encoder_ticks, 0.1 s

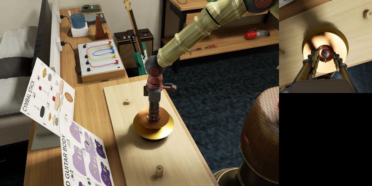R joints 9 25 35 78 0 42 -5, 643 -101 133, 0 0 -100, -8 -100 0, 44. Torso joints 300. Base. Camera 733 647 921, -2 -75 -66, -100 5 -2
2155,2327,2447,2937,2046,2526,1992,44,300,0,0,2048

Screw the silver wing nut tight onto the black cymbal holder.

2157,2326,2448,2938,2053,2524,1984,4,300,0,0,2048
